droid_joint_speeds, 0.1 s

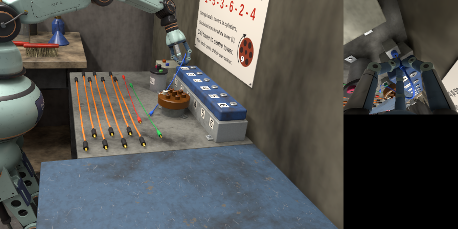R joints -24 66 39 -33 66 89, 714 192 117, 31 -38 -87, 52 -70 49, 8, tips 0 -10 145, 11 5 145, -13 5 145. Torso joints 322. Base. Camera 192 -1217 552, 30 86 -42, 95 -29 8

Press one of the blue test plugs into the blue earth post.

[0.02, 0.04, -0.03, 0.00, -0.01, -0.02, 1.00, 0.000, 0.000, 0.000, 0.000, 0.000, 0.000, 0.000, 0.000, 0.000, 0.000, 0.000, 0.000, 0.00]
